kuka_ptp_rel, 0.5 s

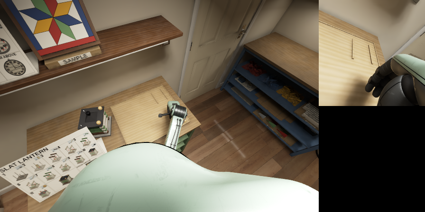R joints 36 4 102 12 -70 -17, 528 -256 103, 0 1 -100, 95 -32 0, 30, tips 19 32 148, 31 81 150, 9 81 150, -13 48 80. Torso joints 818. Base. Camera 97 -23 936, 52 -18 -83, -33 -95 0

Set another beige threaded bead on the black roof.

PTP_REL {A1 7.43, A2 5.50, A3 -12.98, A4 0.71, A5 7.00, A6 -2.36}
GRIP(30.9)
